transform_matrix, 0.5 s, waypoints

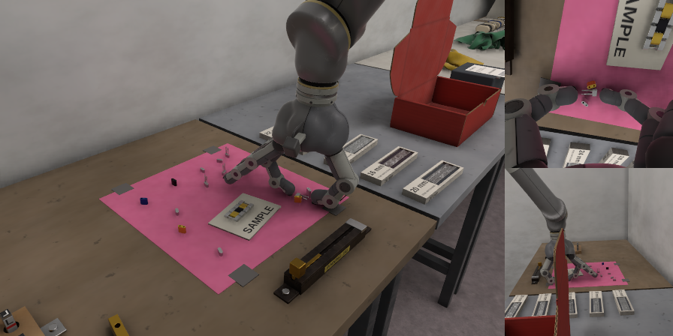R 570 68 4, 5 0 -100, 99 12 5, 29, tips 0 -27 157, 30 125 157, 0 25 160, -30 125 157. Base. Camera 316 577 379, 50 -71 -49, -82 -58 0
matrix: -0.121 0.991 0.055 0.570 0.993 0.121 0.003 0.068 -0.003 0.055 -0.999 0.004; gripper: 0.029; thumb: 0.000 -0.027 0.157; index: 0.030 0.125 0.157; middle: 0.000 0.025 0.160; ring: -0.030 0.125 0.157
base: 0.000 0.000 0.000

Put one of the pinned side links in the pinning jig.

matrix: -0.121 0.991 0.057 0.570 0.993 0.121 0.003 0.068 -0.003 0.057 -0.998 0.004; gripper: 0.010; thumb: 0.000 -0.018 0.157; index: 0.030 0.118 0.163; middle: 0.000 0.014 0.158; ring: -0.030 0.119 0.162
base: 0.000 0.000 -0.001
